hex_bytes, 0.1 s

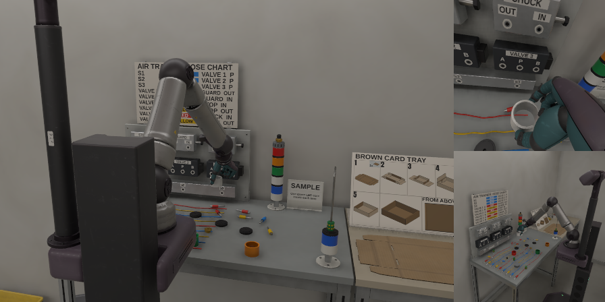R -35 485 1505, -35 91 23, 54 0 84, 30, tips 15 16 124, 15 76 126, 7 44 68, -10 41 60, -22 40 55. Base. Camera 641, 0 24 97, 100 -1 0

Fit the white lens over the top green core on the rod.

74B7BE71B7E480380DD8F8008008008008008008027FF8168008008007FA80180D800800800
